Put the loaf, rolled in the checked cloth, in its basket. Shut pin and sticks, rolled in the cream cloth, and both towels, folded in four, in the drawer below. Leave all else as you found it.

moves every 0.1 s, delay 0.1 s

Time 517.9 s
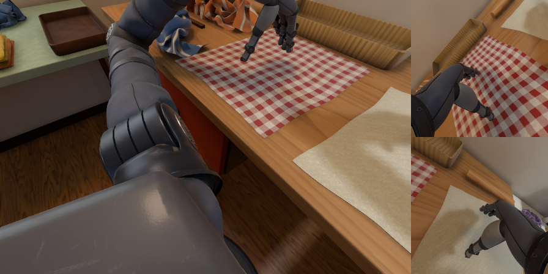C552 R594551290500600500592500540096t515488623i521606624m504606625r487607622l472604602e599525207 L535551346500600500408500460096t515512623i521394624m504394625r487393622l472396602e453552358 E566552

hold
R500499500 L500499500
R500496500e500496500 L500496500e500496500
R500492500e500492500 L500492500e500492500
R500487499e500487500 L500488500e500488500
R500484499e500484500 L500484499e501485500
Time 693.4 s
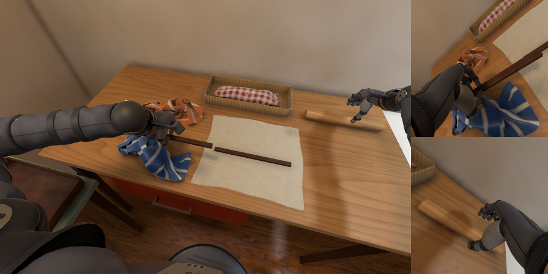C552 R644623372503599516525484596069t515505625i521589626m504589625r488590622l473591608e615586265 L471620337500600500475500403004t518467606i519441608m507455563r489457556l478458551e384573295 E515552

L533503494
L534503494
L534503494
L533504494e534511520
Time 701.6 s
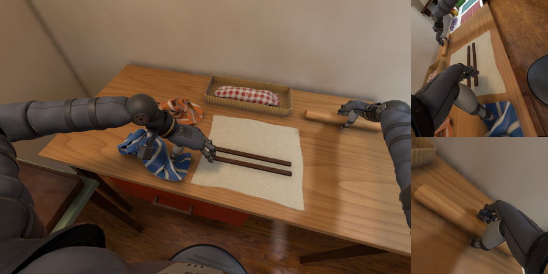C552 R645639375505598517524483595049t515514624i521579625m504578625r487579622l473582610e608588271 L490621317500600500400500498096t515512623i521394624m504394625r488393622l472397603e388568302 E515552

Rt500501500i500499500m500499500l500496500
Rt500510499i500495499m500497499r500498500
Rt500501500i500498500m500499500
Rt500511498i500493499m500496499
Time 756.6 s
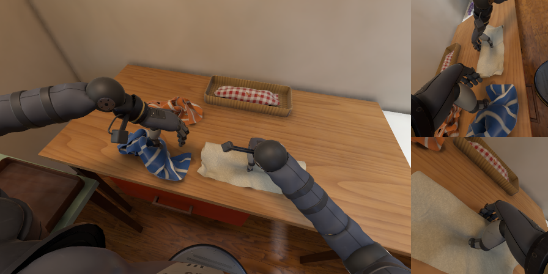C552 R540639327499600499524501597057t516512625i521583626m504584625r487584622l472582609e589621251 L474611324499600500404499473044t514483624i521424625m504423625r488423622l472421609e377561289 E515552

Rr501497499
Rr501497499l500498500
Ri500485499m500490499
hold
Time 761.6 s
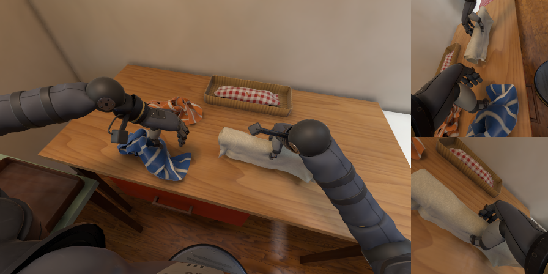C553 R555620326500600500525500597042t517519624i521576625m504576625r487576621l473572609e598614254 L474611324499600500404499473044t514483624i521424625m504423625r488423622l472421609e377561289 E515552

R520494496
R520496496
R519497496
R520497496
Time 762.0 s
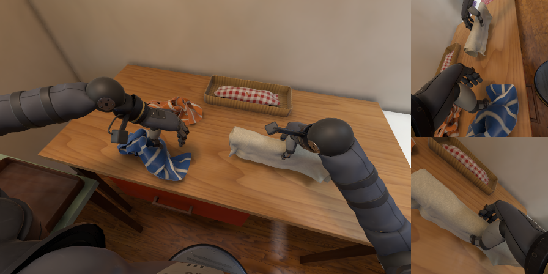C553 R564618324500600500525500597042t517519624i521576625m504576625r487576621l473572609e603612250 L474611324499600500404499473044t514483624i521424625m504423625r488423622l472421609e377561289 E515552

R521497496
R521497496
R522497495
R522497495500500499500
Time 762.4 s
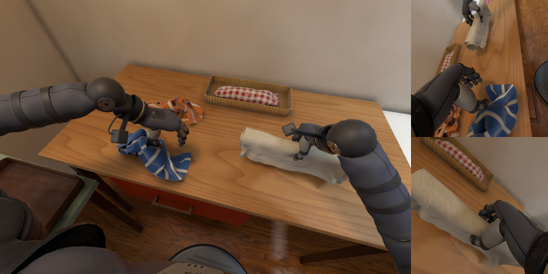C553 R572617323500600500525500597042t517519624i521576625m504576625r487576621l473572609e608611245 L474611324499600500404499473044t514483624i521424625m504423625r488423622l472421609e377561289 E515552

R522498495
R522498495
R522497495e514491485
R522497495
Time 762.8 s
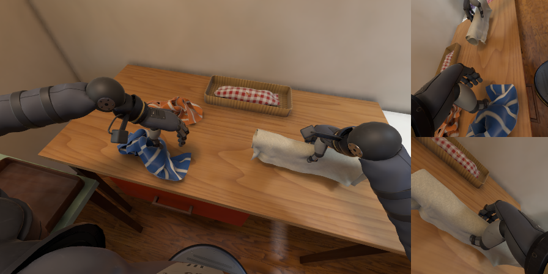C553 R582617321501600500525500597042t517519624i521576625m504576625r487576621l473572609e613608238 L474611324499600500404499473044t514483624i521424625m504423625r488423622l472421609e377561289 E515552

R522498495
R522498495
R523498495
R523498494
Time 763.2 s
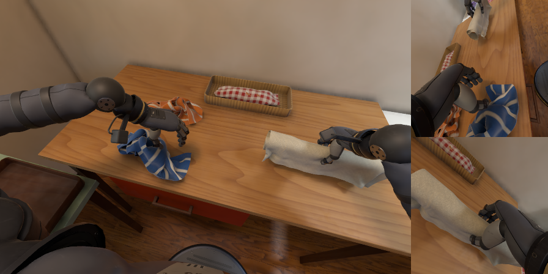C553 R592617319501600500525500597042t517519624i521576625m504576625r487576621l473572609e618605232 L474611324499600500404499473044t514483624i521424625m504423625r488423622l472421609e377561289 E515552

R523498494
R522498495
R522498495
R522498495
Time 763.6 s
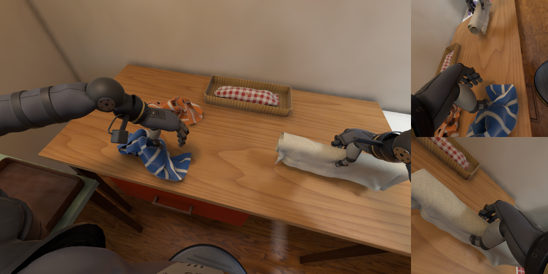C552 R601616317501600500525500597042t517519624i521576625m504576625r487576621l473572609e622601225 L474611324499600500404499473044t514483624i521424625m504423625r488423622l472421609e377561289 E515552

R522498495
R522499495
R522499494
R522499495
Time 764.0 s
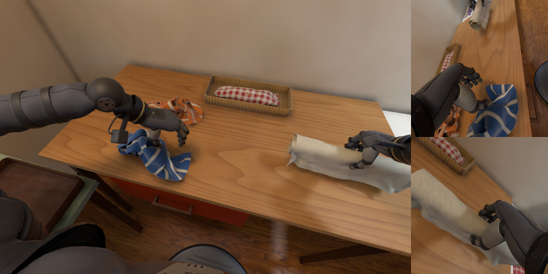C553 R611616315501600500525500597042t517519624i521576625m504576625r487576621l473572609e625598219 L474611324499600500404499473044t514483624i521424625m504423625r488423622l472421609e377561289 E515552

R522499495
R523501495
R525503494
R524505494
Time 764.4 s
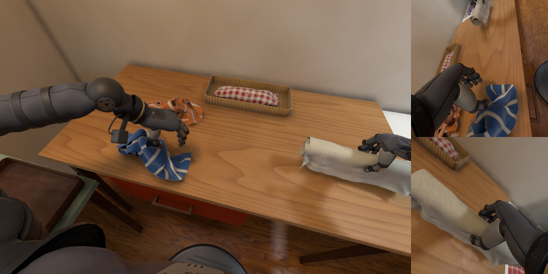C553 R621617312500600500525500597042t517519624i521576625m504576625r487576621l473572609e627595214 L474611324499600500404499473044t514483624i521424625m504423625r488423622l472421609e377561289 E515552

R520506495
R513508495
R507509494
R500512489
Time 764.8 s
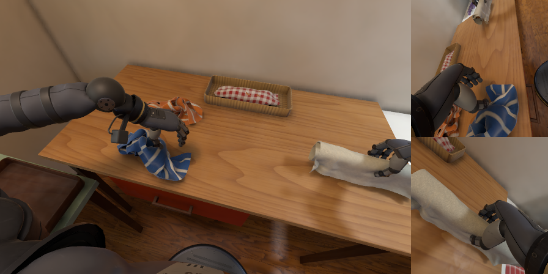C553 R628620310500600500525500597042t517519624i521576625m504576625r487576621l473572609e628593210 L474611324499600500404499473044t514483624i521424625m504423625r488423622l472421609e377561289 E515552

R497514484
R496515481
R496513481
R495511481
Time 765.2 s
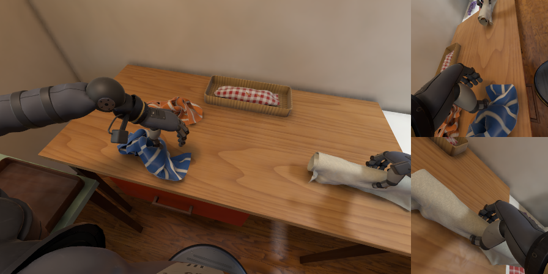C552 R627627304501600500525499597042t517519624i521576625m504576625r487576621l473572609e626593202 L474611324499600500404499473044t514483624i521424625m504423625r488423622l472421609e377561289 E515552

R494510481
R494510480
R495509480
R495508481
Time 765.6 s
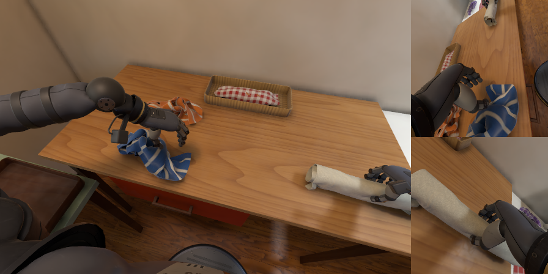C553 R625632295501600500525499597042t517519624i521576625m504576625r487576621l473572609e624594193 L474611324499600500404499473044t514483624i521424625m504423625r488423622l472421609e377561289 E515552

R495507483
R496505487
R498503491
R499501495
